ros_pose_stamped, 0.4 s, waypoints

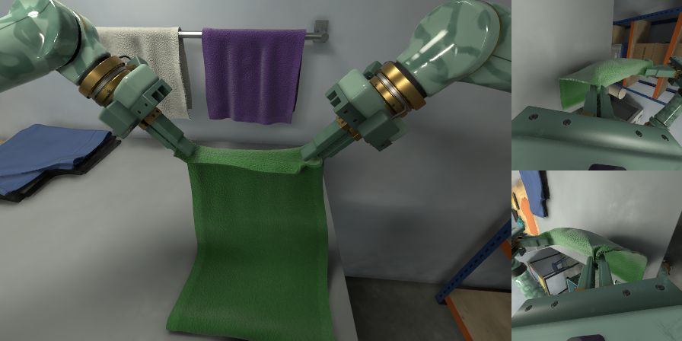R 526 -54 1046, 1 65 -76, 23 -74 -63, 8. L 527 152 1046, 1 -65 -76, -24 -74 63, 3. Base. Head 5 38. Camera 209 8 1258, 79 7 -62, 9 -100 0
right_pose: {position: {x: 0.5265, y: -0.0541, z: 1.0464}, orientation: {x: -0.933, y: -0.108, z: -0.047, w: 0.341}}
right_gripper: {position: 0.0075}
left_pose: {position: {x: 0.5272, y: 0.1517, z: 1.0456}, orientation: {x: 0.932, y: -0.112, z: 0.044, w: 0.341}}
left_gripper: {position: 0.0031}
base: {forward: 0.0000, left: 0.0000, turn_left: 0.000}
head: {pan: 0.088, tilt: 0.662}

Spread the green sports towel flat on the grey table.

right_pose: {position: {x: 0.5748, y: -0.0561, z: 1.0118}, orientation: {x: -0.933, y: -0.104, z: -0.045, w: 0.342}}
right_gripper: {position: 0.0052}
left_pose: {position: {x: 0.5752, y: 0.1497, z: 1.0093}, orientation: {x: 0.934, y: -0.108, z: 0.040, w: 0.338}}
left_gripper: {position: 0.0000}
head: {pan: 0.089, tilt: 0.663}
